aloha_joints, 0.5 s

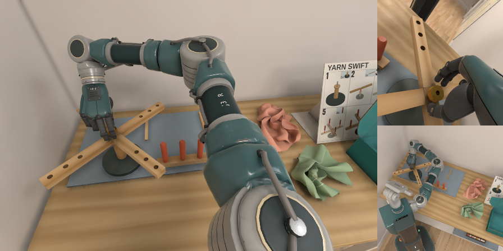R joints 103 53 -106 71 132 -104 -117, 508 -291 163, 1 2 -100, -72 69 0, 40, tips 15 19 125, 24 75 126, 6 74 126, -10 40 66, -21 39 59. Torso joints 610. Base. Head -58 43. Camera 98 -75 556, 38 -62 -69, -85 -53 0
[1.793, 0.923, -1.847, 1.238, 2.306, -1.816, -2.035, 0.42, 0.015, 0.019, 0.125, 0.024, 0.075, 0.126, 0.006, 0.074, 0.126, -0.010, 0.040, 0.066, -0.021, 0.039, 0.059, 0.610, 0.000, 0.000, 0.000, -1.013, 0.752]

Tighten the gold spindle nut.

[1.858, 0.775, -1.986, 1.228, 2.151, -2.006, -2.605, 0.42, 0.014, 0.018, 0.125, 0.024, 0.074, 0.126, 0.006, 0.074, 0.126, -0.010, 0.041, 0.066, -0.021, 0.039, 0.059, 0.610, 0.000, 0.000, 0.000, -1.013, 0.752]
